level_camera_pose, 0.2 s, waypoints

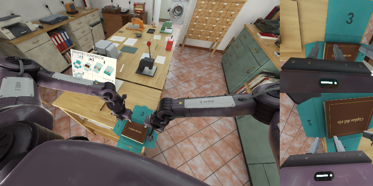R 63 632 217, -15 98 13, -92 -19 36, 44. L -86 631 273, 20 98 0, 93 -19 -32, 44. Base. Head 20 52. Camera 672, 0 79 62, 100 0 0
R516658304485598513408481536044 L478658318520598500593481468044 B500500500 E500500

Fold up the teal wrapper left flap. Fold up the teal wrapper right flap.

R518659295472595515411469534044 L471658313532595493589468468044 E499500
